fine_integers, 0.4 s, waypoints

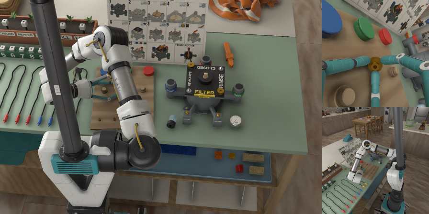R 544 -64 26, 47 -80 -37, -66 -60 46, 21, tips 0 -17 199, 15 9 199, -14 8 200. Base. Camera -538 -305 1411, 57 4 -82, 4 -100 -2
54367,-6365,2627,20248,-5421,10129,2097,0,-1704,19902,1459,875,19947,-1429,844,19988,0,0,0

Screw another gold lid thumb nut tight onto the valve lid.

54102,-6015,2350,20236,-5423,10137,597,0,-1503,19897,1005,740,19804,-832,433,19774,1,4,2
